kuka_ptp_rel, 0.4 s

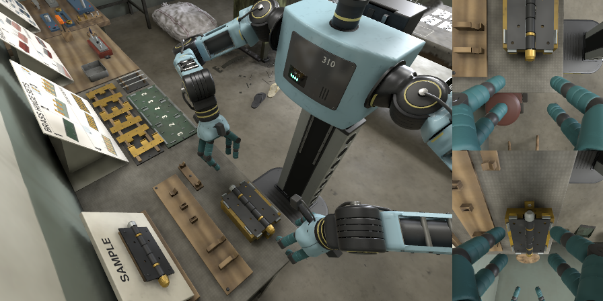R joints 55 39 -58 119 79 -86 -110, 394 -33 978, 0 42 -91, -100 -2 0, 49, tips 18 -33 132, 19 33 131, -19 33 131, -19 -33 131. L joints 54 80 -58 122 -82 77 -141, 391 251 964, 0 -34 -94, -100 -1 0, 50, tips 19 33 131, 19 -33 131, -19 -33 131, -19 32 131. Torso joints 716. Base. Camera 652 316 1565, -38 -49 -79, -79 61 1

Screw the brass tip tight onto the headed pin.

END
